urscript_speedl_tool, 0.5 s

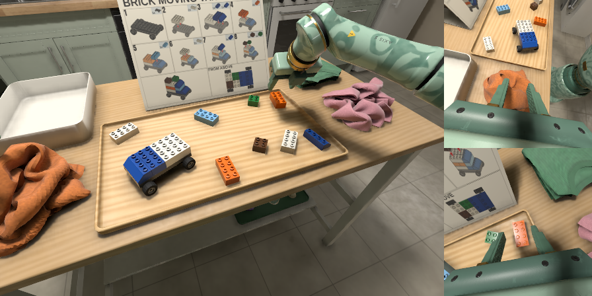R 174 309 566, -7 84 54, 99 0 14, 54. L -366 230 228, 58 79 22, 34 1 -94, 37. Base. Head -21 45. Camera 379, 0 71 70, 100 0 0

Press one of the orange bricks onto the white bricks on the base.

speedl(in_tool([-0.030, 0.002, 0.064, 0.00, 0.00, 0.00]), a=5) # right
rq_move(163) # right
speedl(in_tool([0.000, 0.000, 0.000, 0.00, 0.00, 0.00]), a=5) # left
rq_move(168) # left
set_base([0.000, 0.000, 0.000])
set_head([0.00, 0.00])
